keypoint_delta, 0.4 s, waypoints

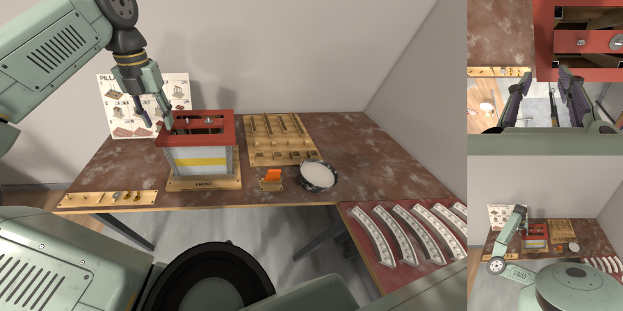R -217 264 383, 1 100 0, 100 -1 3, 48. Base. Head -17 47. Camera 528, 0 73 68, 100 0 0

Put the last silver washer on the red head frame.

R410537459499500498499500498
